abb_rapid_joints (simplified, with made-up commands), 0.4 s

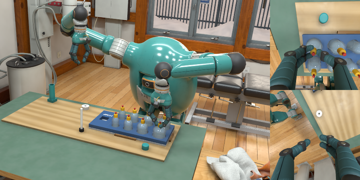R joints 151 112 -83 126 124 -111 74, 329 -340 243, 0 0 -100, 92 -38 0, 24, tips 0 -21 145, 12 20 147, -12 20 147. L joints 131 67 -92 104 -74 83 -27, 510 160 91, -1 2 -100, 0 -100 -2, 5, tips 0 11 144, 12 -11 145, -12 -12 145. Torso joints 338. Base. Camera 1638 483 690, -87 -34 -36, -39 92 6
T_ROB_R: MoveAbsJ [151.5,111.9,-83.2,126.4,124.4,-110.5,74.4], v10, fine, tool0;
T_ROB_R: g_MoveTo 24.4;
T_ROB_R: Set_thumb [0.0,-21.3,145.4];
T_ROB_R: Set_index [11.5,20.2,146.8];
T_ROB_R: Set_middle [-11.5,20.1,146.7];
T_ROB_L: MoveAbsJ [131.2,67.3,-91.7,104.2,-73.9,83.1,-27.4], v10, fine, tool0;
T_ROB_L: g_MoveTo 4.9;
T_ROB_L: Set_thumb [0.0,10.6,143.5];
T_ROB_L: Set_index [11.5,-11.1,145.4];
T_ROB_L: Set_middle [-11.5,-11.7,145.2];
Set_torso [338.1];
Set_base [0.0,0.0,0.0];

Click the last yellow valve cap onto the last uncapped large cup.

T_ROB_R: MoveAbsJ [151.6,112.0,-83.1,126.4,124.5,-110.7,74.4], v10, fine, tool0;
T_ROB_R: Set_thumb [0.0,-21.7,145.9];
T_ROB_R: Set_index [11.5,19.9,146.7];
T_ROB_R: Set_middle [-11.5,20.4,146.5];
T_ROB_L: MoveAbsJ [132.0,67.5,-91.0,103.7,-72.7,84.8,-27.8], v30, fine, tool0;
T_ROB_L: g_MoveTo 0.0;
T_ROB_L: Set_thumb [0.0,-11.8,131.7];
T_ROB_L: Set_index [11.5,7.5,137.4];
T_ROB_L: Set_middle [-11.5,7.5,137.3];
Set_base [0.1,0.0,0.0];
